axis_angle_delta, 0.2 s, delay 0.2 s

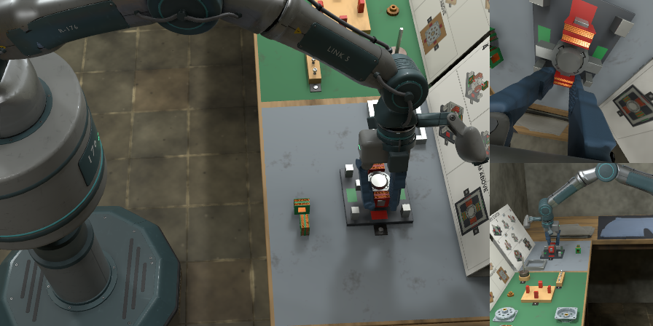R 742 -164 52, 2 -34 -94, 100 4 0, 28. Base. Camera 520 -824 1184, -3 55 -83, 100 0 -4

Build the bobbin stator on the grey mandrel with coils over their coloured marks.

position: 0.0 0.0 0.0; gripper: 4.3
base: 0.0 0.0 0.0
